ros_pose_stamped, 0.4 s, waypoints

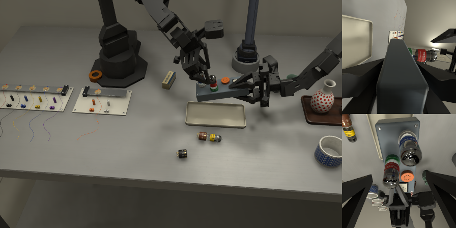R 267 -144 172, -6 56 -83, -100 -3 5, 66. L 271 -66 116, 4 -98 -19, 7 -18 98, 32. Camera 1031 -169 786, -69 -8 -72, -10 100 -2
right_pose: {position: {x: 0.2668, y: -0.1438, z: 0.1722}, orientation: {x: -0.683, y: 0.669, z: 0.225, w: 0.188}}
right_gripper: {position: 0.0656}
left_pose: {position: {x: 0.2712, y: -0.0665, z: 0.1164}, orientation: {x: 0.769, y: 0.040, z: -0.009, w: 0.637}}
left_gripper: {position: 0.0318}

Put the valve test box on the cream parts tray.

right_pose: {position: {x: 0.2604, y: -0.1284, z: 0.1259}, orientation: {x: -0.683, y: 0.669, z: 0.228, w: 0.184}}
left_pose: {position: {x: 0.2696, y: -0.0665, z: 0.1159}, orientation: {x: 0.770, y: 0.039, z: -0.011, w: 0.637}}
left_gripper: {position: 0.0275}
